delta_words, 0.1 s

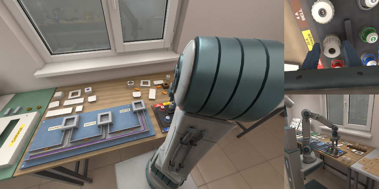R 184 478 407, 0 100 0, 12 0 -99, 43. Base. Camera 550, 0 70 71, 100 0 0

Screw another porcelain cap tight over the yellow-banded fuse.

R right 0 ccw 30 B500500500
